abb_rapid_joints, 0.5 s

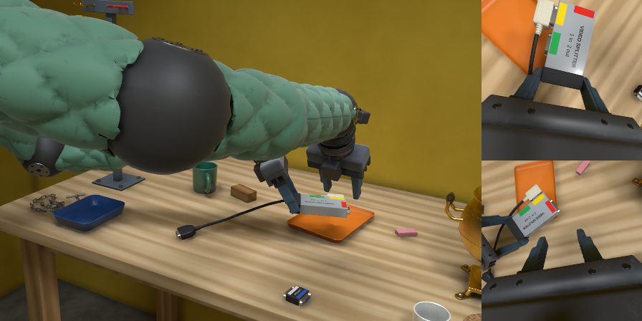R joints 75 10 -92 66 75 -48 9, 954 184 174, 32 41 -85, 77 -64 -2, 52. L joints 26 26 -20 90 29 -76 5, 890 306 97, 49 -11 -86, -24 -97 -1, 66. Torso joints 823. Camera 590 -733 553, 16 93 -32, 99 -15 4
T_ROB_R: MoveAbsJ [74.9,9.7,-92.5,65.6,74.7,-48.0,9.0], vmax, fine, tool0;
T_ROB_R: g_MoveTo 51.8;
T_ROB_L: MoveAbsJ [26.0,25.9,-20.2,90.4,29.3,-76.1,5.1], vmax, fine, tool0;
T_ROB_L: g_MoveTo 65.7;
Set_torso [823.3];

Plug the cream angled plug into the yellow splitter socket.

T_ROB_R: MoveAbsJ [75.0,10.0,-92.3,65.9,74.8,-48.2,8.8], vmax, fine, tool0;
T_ROB_L: MoveAbsJ [28.9,21.2,-17.9,84.5,16.0,-77.5,21.9], vmax, fine, tool0;
T_ROB_L: g_MoveTo 55.6;
